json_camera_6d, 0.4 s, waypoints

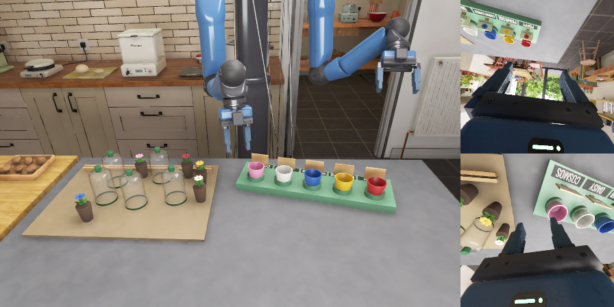R 23 -21 960, 8 94 33, 98 -13 13, 51. L 525 -206 974, -15 95 -29, 97 9 -23, 94. Base. Camera 1487, -4 -87 -50
{"right": {"position": [0.023, -0.021, 0.960], "rotation": [-0.169, -0.314, 0.934, 0.982, -0.129, 0.135], "gripper": 0.051}, "left": {"position": [0.525, -0.206, 0.974], "rotation": [0.193, 0.314, 0.930, 0.969, 0.087, -0.231], "gripper": 0.094}, "base": [0.000, 0.000, 0.000]}

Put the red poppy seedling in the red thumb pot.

{"right": {"position": [-0.127, -0.017, 0.996], "rotation": [-0.171, -0.325, 0.930, 0.982, -0.129, 0.136], "gripper": 0.051}, "left": {"position": [0.525, -0.206, 0.974], "rotation": [0.194, 0.314, 0.930, 0.969, 0.086, -0.231], "gripper": 0.094}, "base": [0.000, 0.000, 0.000]}
